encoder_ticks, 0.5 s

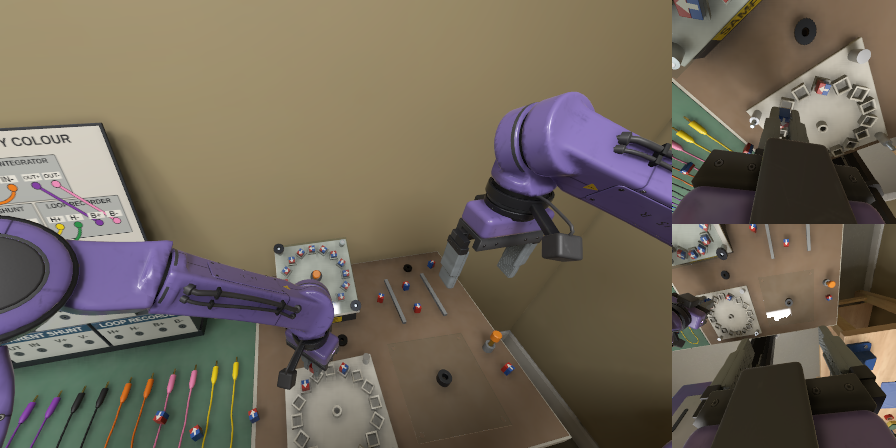R joints 150 72 64 121 -5 -139 103, 360 -291 341, 0 0 -100, 0 -100 0, 94. L joints 125 -1 48 105 -41 -56 48, 396 -24 65, 0 1 -100, -70 -71 -1, 15. Torso joints 783. Base. Camera 134 -18 652, 77 -16 -62, -20 -98 0
3749,2868,2782,3423,1986,472,3218,94,3470,2041,2596,3241,1581,1415,2597,15,783,0,0,2048

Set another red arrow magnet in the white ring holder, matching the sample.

3749,2868,2782,3423,1985,472,3217,94,3454,2028,2586,3240,1560,1443,2592,0,783,0,0,2048
